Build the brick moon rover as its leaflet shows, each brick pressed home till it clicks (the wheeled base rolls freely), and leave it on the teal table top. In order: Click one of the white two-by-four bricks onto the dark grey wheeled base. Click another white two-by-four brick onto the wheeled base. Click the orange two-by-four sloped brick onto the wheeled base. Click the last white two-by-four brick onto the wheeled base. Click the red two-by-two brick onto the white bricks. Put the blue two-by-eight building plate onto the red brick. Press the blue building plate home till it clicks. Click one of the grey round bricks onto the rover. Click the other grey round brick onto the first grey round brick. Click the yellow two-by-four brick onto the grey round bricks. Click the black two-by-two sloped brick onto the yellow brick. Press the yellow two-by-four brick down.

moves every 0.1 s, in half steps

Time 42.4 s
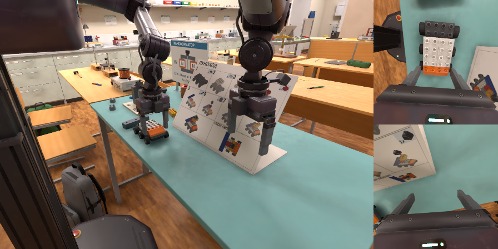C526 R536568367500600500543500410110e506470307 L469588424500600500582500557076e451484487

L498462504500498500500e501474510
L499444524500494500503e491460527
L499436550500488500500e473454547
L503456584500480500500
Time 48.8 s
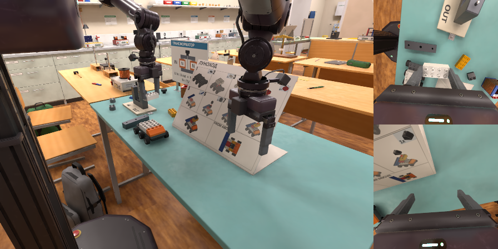C526 R536568367500600500543500410110e506470307 L460568462500600500570500572063e417467515

L474506390500532500500
L478526410500526500500
L483546435498520500500
L490550467498512500500
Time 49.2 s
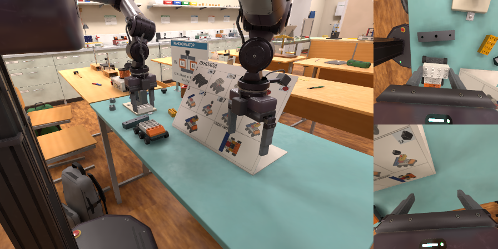C526 R536568367500600500543500410110e506471306 L456576444499600500582500558063e432473507

L495540490
L496520500
L498504502500500498500
hold
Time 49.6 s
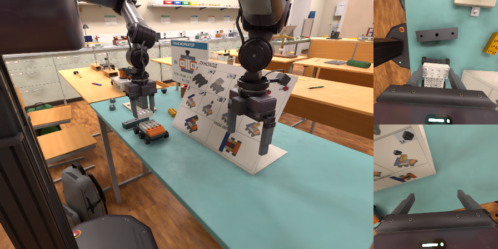C526 R536568367500600500543500410110e506470306 L456580444500600500582500557063e433477506

hold
hold
L498500500
L496500502
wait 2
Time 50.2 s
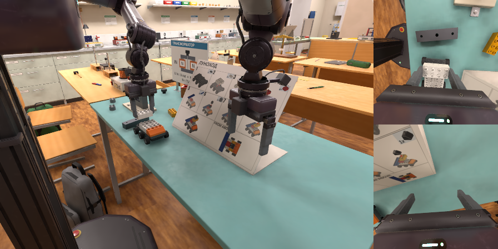C526 R536568367500600500543500410110e506470306 L456580444500600500582500557063e433477506

hold
L496512500
L496526502
L498532502
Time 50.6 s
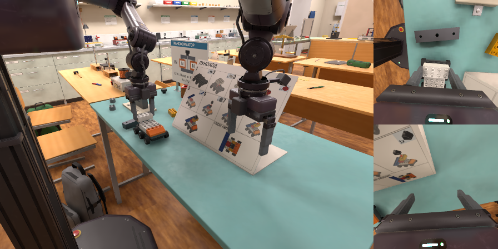C526 R536568367500600500543500410110e506471306 L456584444500600500582500557063e433479506

L498528500
L498516498
hold
hold
hold
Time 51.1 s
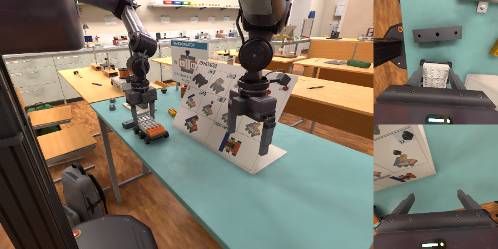C526 R536568367500600500543500410110e506470306 L456587444500600500582500557063e433481505

L498502502
L498508502e506498495
L498510500
L498512500
